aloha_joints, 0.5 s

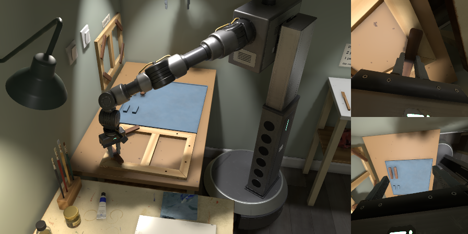R joints 132 -17 -133 60 -60 62 -140, 570 31 452, 0 0 -100, -79 -61 0, 110. L joints 63 73 -102 41 -58 22 48, 319 794 48, -1 0 -100, 29 96 0, 25. Torso joints 814. Base. Camera -615 1512 1163, 49 -61 -62, -78 -63 1
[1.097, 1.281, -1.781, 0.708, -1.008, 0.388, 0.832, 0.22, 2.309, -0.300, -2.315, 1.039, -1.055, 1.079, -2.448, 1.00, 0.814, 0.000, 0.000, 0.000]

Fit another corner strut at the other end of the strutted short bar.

[1.045, 1.248, -1.780, 0.662, -0.966, 0.421, 0.842, 0.00, 2.309, -0.299, -2.314, 1.040, -1.055, 1.078, -2.448, 1.00, 0.815, 0.000, 0.000, 0.000]
